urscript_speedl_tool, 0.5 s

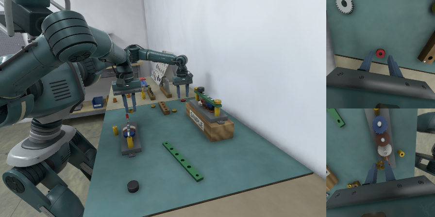R -159 271 694, 1 100 0, -98 1 -21, 21. L 93 346 1046, 0 100 0, -98 0 -22, 42. Base. Camera 384, -3 37 93, 100 8 0

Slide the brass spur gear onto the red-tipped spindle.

speedl(in_tool([-0.025, 0.031, 0.012, 0.00, 0.00, 0.00]), a=5) # right
rq_move(254) # right
speedl(in_tool([-0.002, 0.001, 0.000, 0.00, 0.00, 0.00]), a=5) # left
rq_move(158) # left
set_base([0.000, 0.000, 0.000])
